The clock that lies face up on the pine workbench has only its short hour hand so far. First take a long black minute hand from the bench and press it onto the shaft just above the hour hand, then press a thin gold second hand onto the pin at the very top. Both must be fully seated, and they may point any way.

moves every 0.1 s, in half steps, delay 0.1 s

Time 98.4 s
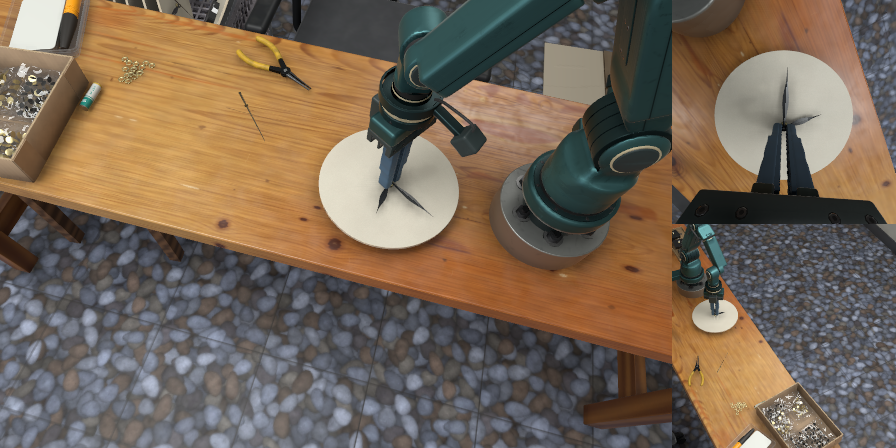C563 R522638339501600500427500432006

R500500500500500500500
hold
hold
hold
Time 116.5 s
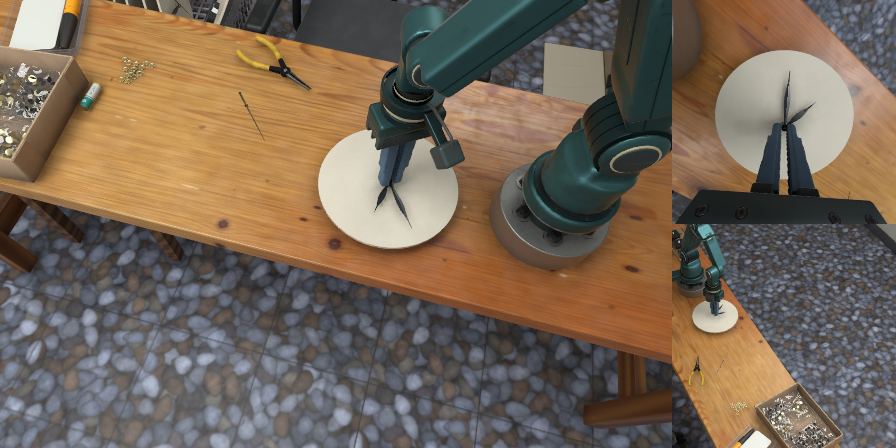C563 R522638340500600500405500469007

hold
R500500500
R500496500
R500492500
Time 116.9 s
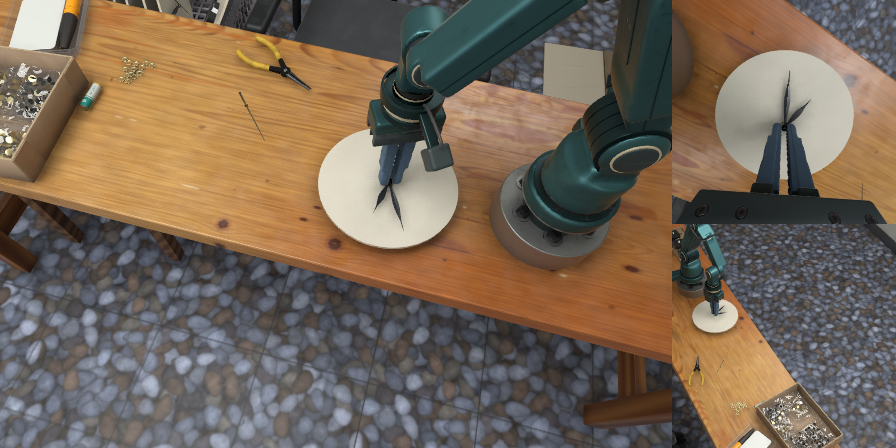C563 R522638340500600500402500481007

R500490500
R499490499494500500500
R500494497487500498500
R502496496476500494500
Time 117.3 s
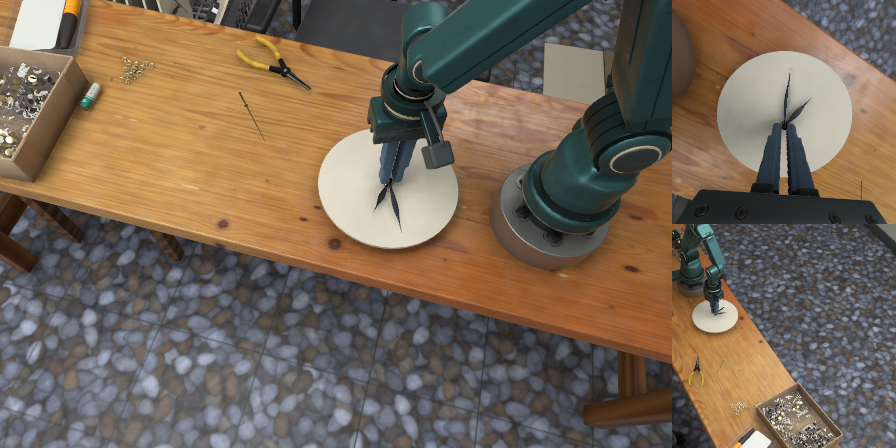C563 R522636340500600500402500481007

R500496494466500492500
R499494493458500492500
R500492492454500493500
R500492492451500493500
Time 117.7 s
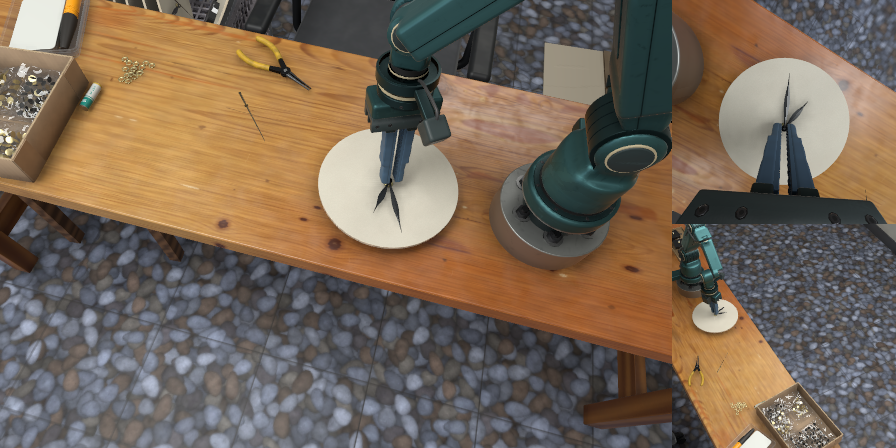C563 R522636339504599483402501481007

R500494494451500493500
R499496496449500491500
R499498499449500491500
R500498500451498490500
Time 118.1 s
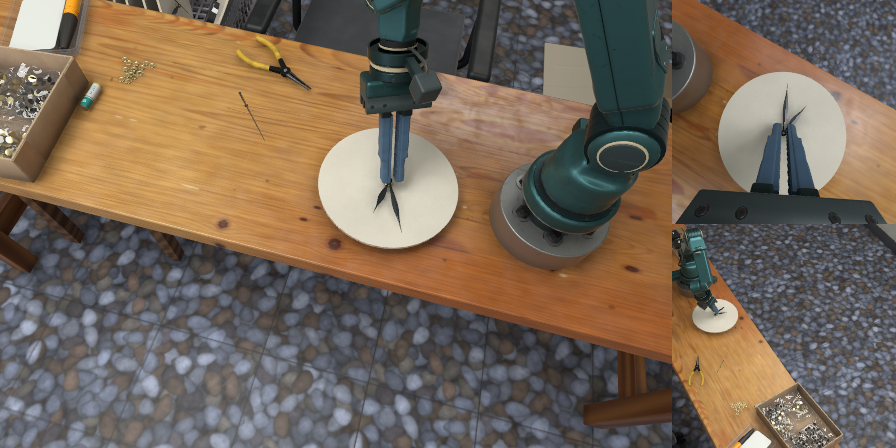C563 R522634338508590457402500481007

R500498503452500492500
R500498503455500492500
R500500503459500493500
R500504500472500496500
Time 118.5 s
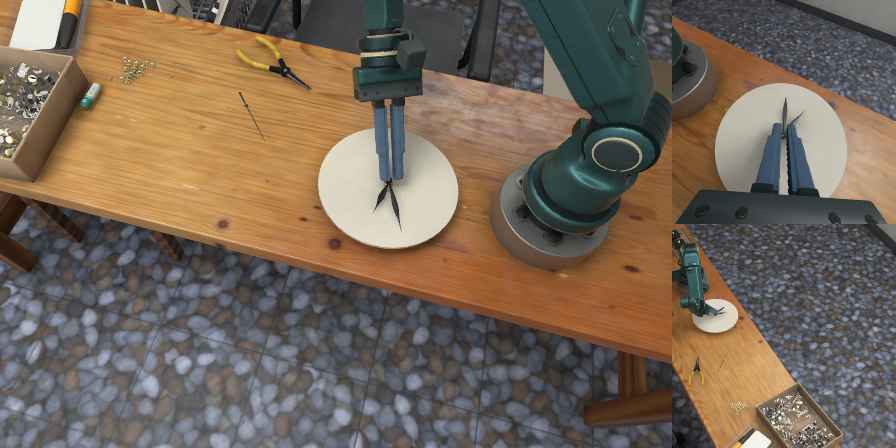C563 R522634338513574434402500481007

R500508500
R500508500
hold
hold
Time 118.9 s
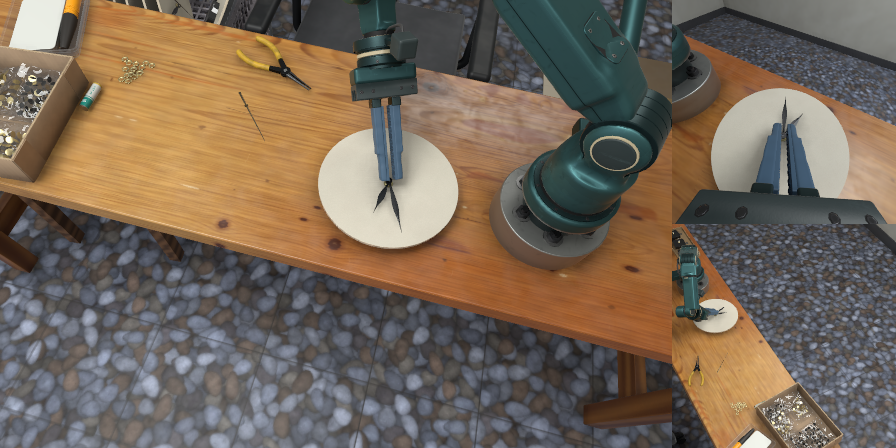C563 R522635338515564425402500481007

hold
R500502500
R500504500
R500508500
R500508500
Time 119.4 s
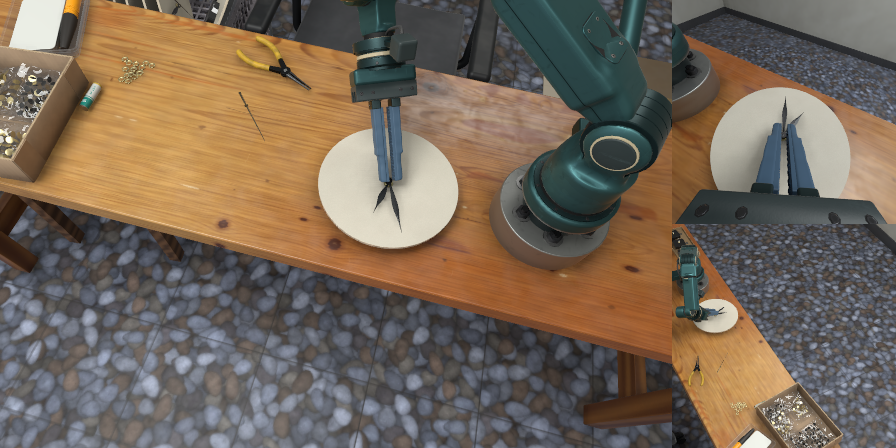C563 R522636338514565425402500481007

hold
hold
R500506500
R500508500
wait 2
R500510500
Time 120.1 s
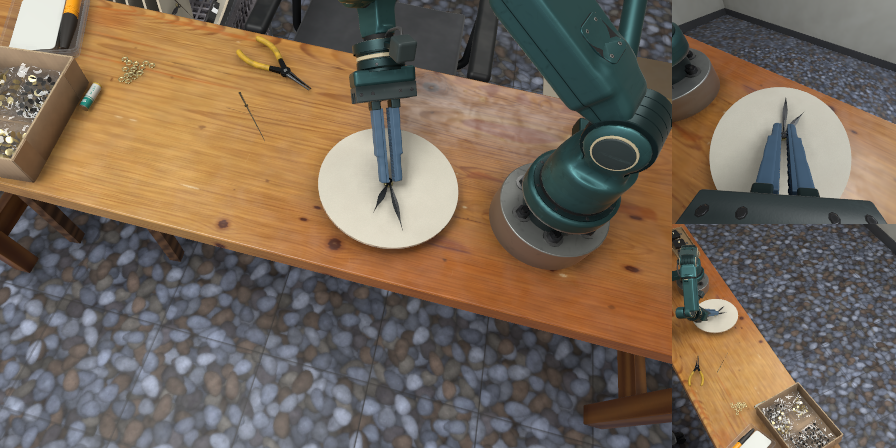C563 R522636338515564424402500481007

R500512500
hold
hold
R499514501
R499516501
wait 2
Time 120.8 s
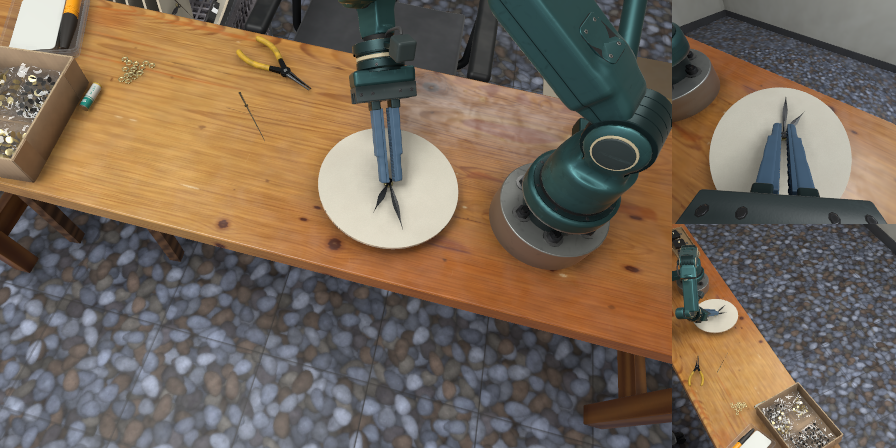C563 R522636338515563424402500481007

hold
R499518501
R499520501
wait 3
R500522500
hold
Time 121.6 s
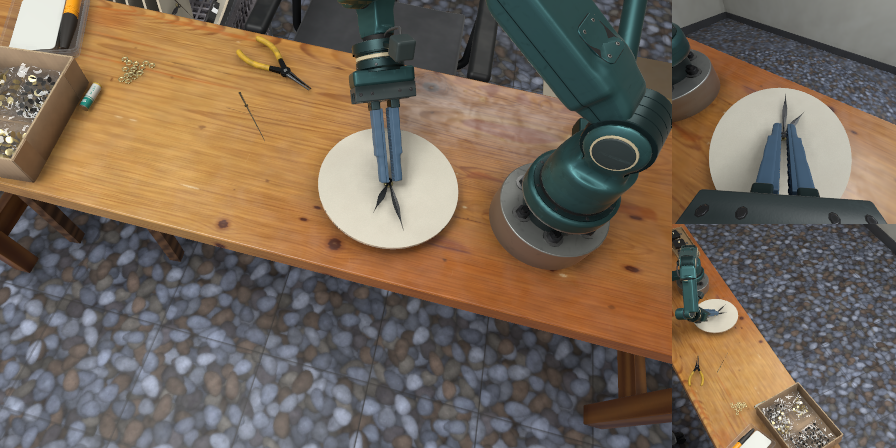C563 R522636338515562423402500481007

R499524501
hold
hold
R500500500500500500500
hold
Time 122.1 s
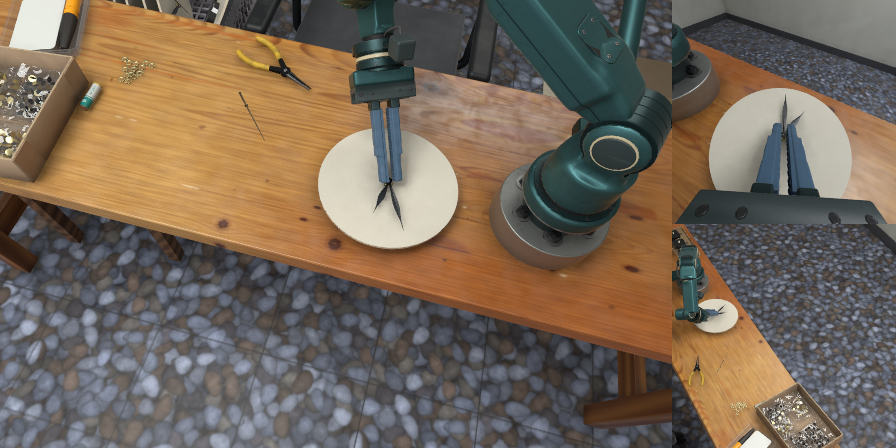C563 R522636338515562423402500481007

hold
hold
hold
R500496500504500502500
R500490500507500502500
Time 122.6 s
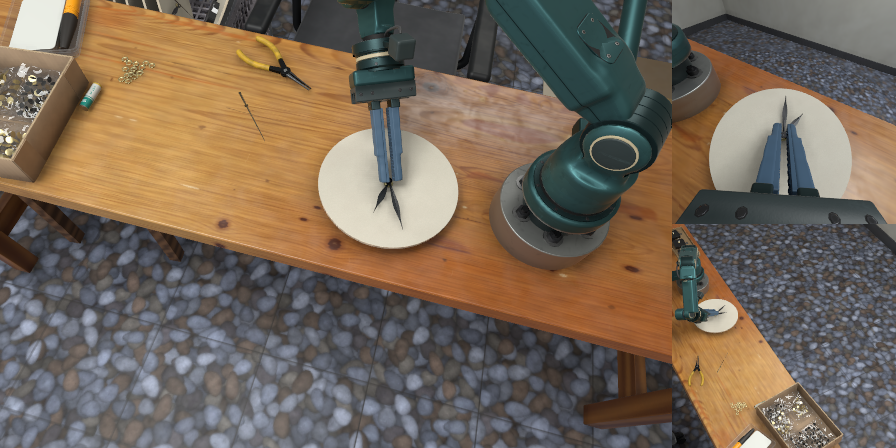C563 R522636338515562423402500481007

R500490500517500504500
R499494501528500504500
R500498503538500506500
R500500503542500508500
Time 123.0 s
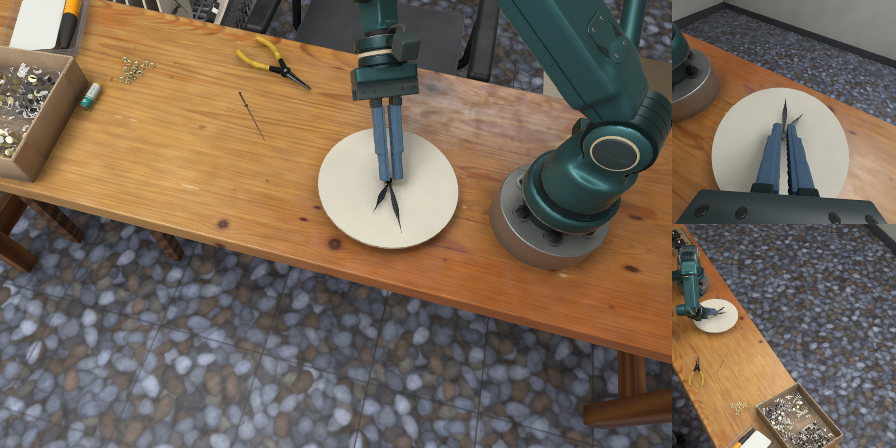C563 R522635338514568428402499481007

R500502503542500508500
R500502503543498510500
R500502503545498508500
R500502503545500508500
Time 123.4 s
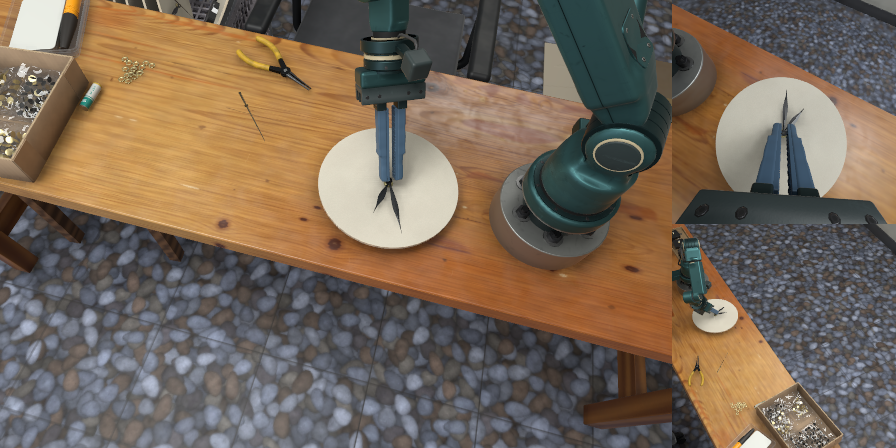C563 R522635339510584447402500480007

R500502503545500508500
R500502503545500508500
R500502503545500508500
R498502504543500510500
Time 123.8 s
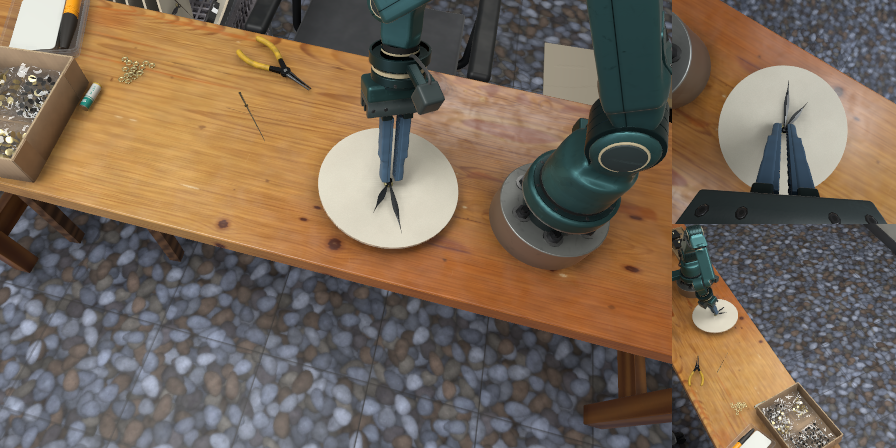C563 R522635339506595470402500480007

R498502504541500509500
R497504503536500508500
R497506500525500504500
R499508499514500504500
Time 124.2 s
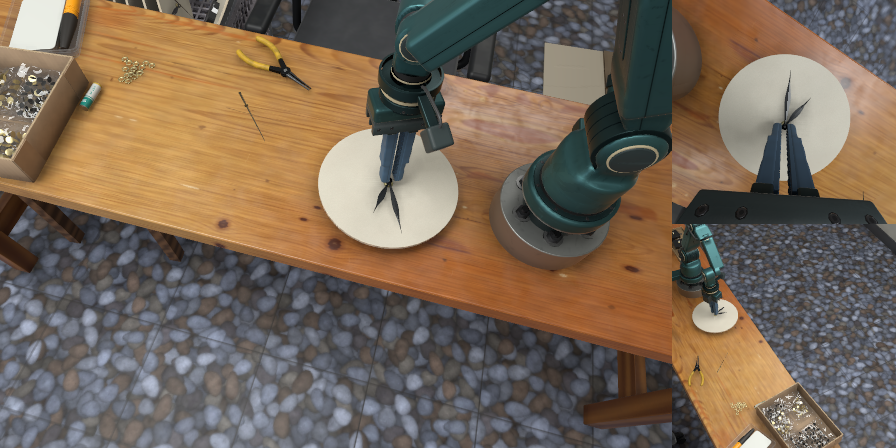C563 R522636340501600494402500480007

R500508500
hold
R500502500
hold
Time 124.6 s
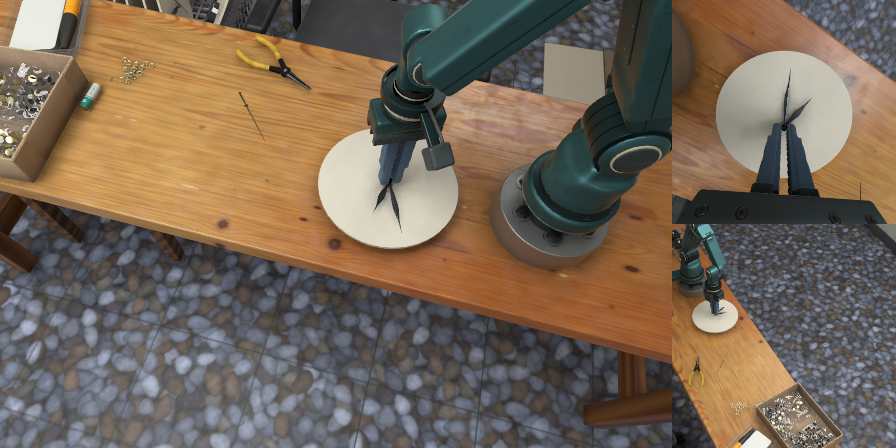C563 R522637340500600500402500480007

hold
R500502500
R500506500
R500512500
R500514500501498499500
R501516501501494499500
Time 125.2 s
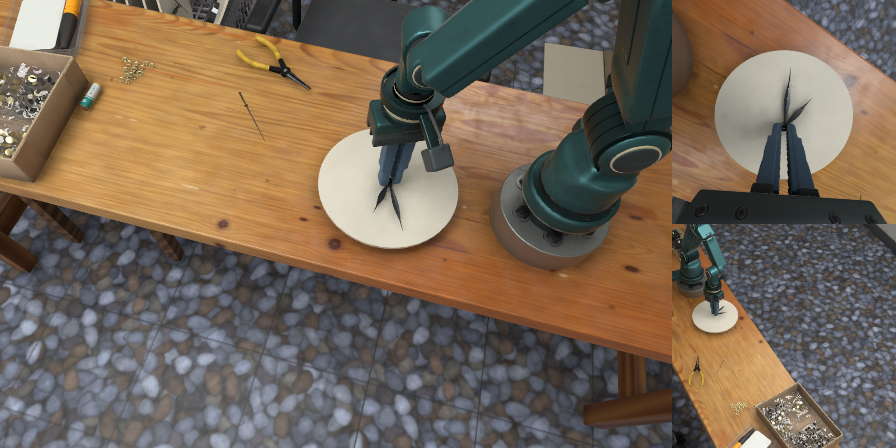C563 R522638340499600500402500480007

R501520501501486499500
R501522501500474500500
R501522501500464500500
R501524501500456500500
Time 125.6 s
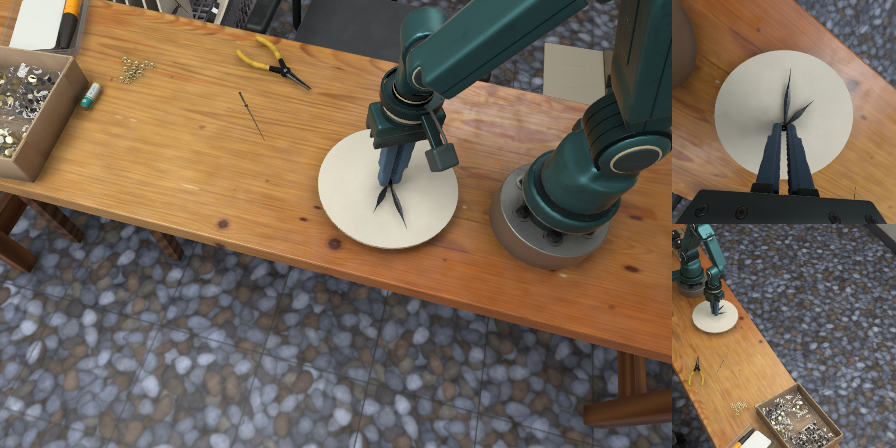C563 R522638340500600501404500471007

R501524501501452499500
R501526501501452499500
R501530501501452499500
R501532501500450497500
